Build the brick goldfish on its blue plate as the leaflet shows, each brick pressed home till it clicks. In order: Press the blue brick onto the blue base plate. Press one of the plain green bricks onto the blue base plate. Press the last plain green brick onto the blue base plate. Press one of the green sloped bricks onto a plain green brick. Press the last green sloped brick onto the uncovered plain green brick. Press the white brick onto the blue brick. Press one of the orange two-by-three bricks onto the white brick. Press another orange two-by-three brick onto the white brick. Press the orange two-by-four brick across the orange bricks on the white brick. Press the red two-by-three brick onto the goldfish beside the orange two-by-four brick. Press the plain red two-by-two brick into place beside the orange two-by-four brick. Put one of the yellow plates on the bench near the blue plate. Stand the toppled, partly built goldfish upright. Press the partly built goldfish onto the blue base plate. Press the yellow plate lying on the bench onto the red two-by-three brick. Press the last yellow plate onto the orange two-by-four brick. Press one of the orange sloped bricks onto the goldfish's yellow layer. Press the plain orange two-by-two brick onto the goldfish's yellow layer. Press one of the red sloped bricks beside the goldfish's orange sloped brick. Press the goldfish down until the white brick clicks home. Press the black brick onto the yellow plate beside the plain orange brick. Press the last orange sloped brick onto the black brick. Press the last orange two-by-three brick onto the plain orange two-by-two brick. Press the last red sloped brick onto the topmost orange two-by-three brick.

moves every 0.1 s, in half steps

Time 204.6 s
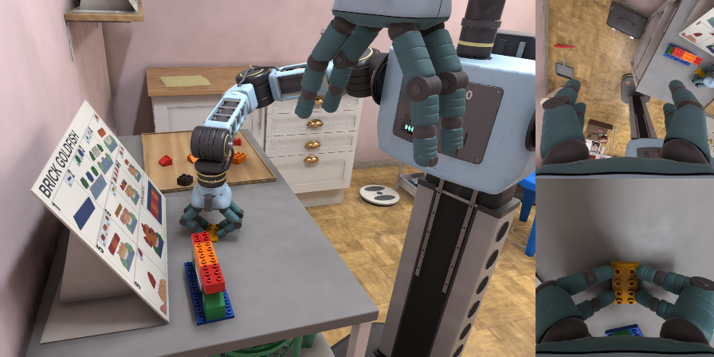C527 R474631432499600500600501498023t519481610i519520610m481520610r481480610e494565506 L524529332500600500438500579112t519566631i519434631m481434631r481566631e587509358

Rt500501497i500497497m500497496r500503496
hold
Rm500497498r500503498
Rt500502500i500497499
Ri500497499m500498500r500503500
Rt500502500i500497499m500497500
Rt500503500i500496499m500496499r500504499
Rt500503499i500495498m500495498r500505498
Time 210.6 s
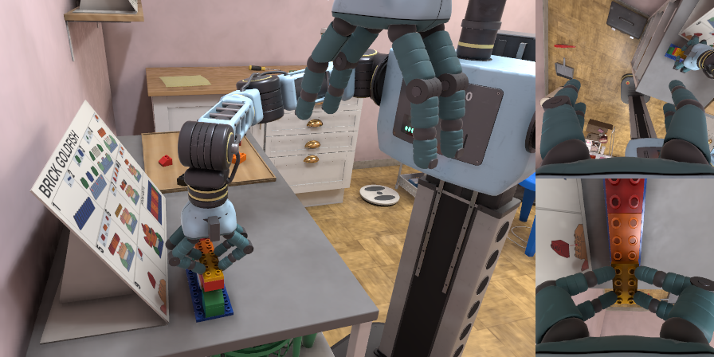C527 R480611378499600500595501532020t519482608i519519608m481519608r481482608e498558453 L524529331501600500438500579112t519566631i519434631m481434631r481566631e586510358

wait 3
R502500501t500503499i500495498m500495498r500504498
R502498501t500501499i500498499m500498499r500501499
Rt500499500i500501500m500501500r500499500
R502496501t500497500i500504500m500504500r500497500
R502488501t500495500i500505500m500505500r500495500
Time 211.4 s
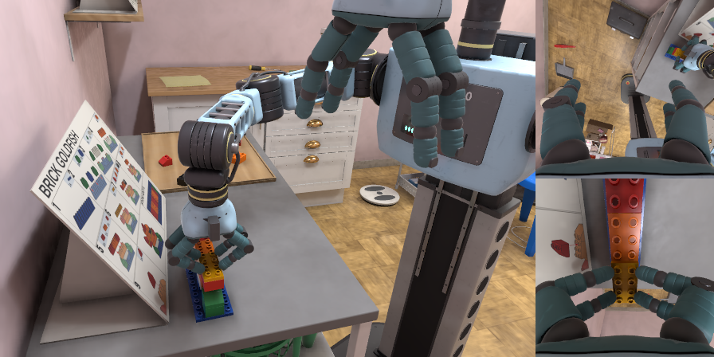C527 R480610378499600501595501532024t519480608i519520608m481520608r481481609e498558453 L524529331501600500438500579112t519566631i519434631m481434631r481566631e587509358

R501478506t500492502i500507503m500506502r500493502
R500464525500498500500t500494502i500505502m500505502r500494502
R496454554500494500500
R491460603500488500500m500502501
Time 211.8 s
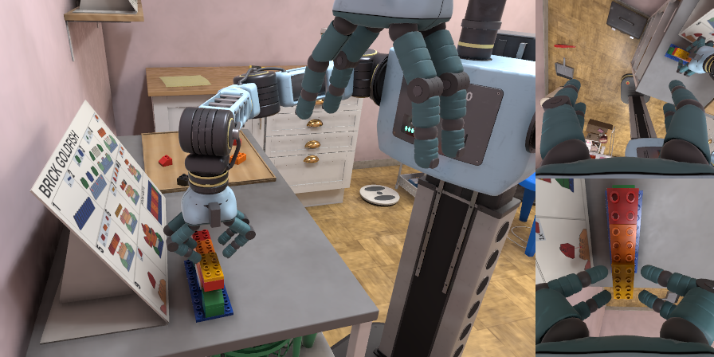C527 R480605382499600500594501533036t519474610i519526610m481525610r481474610e496556456 L524529331500600500438500579112t519566631i519434631m481434631r481566631e587509358

R487472647500484500500
R484486678500480500500
R484494695502478500500
R483500699501478498500
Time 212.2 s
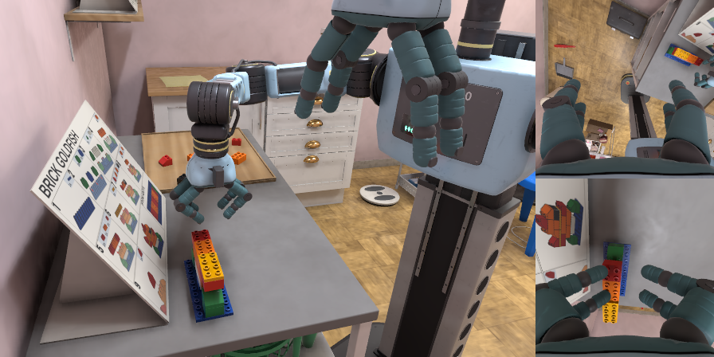C527 R477603408498600499590502543036t519474610i519526610m481526610r481474611e490557480 L524529332501600500438500579112t519566631i519434631m481434631r481566631e587509358

R486502701503478497500
R486504701503478497500
R486506701503478497500
R485508699501478498500
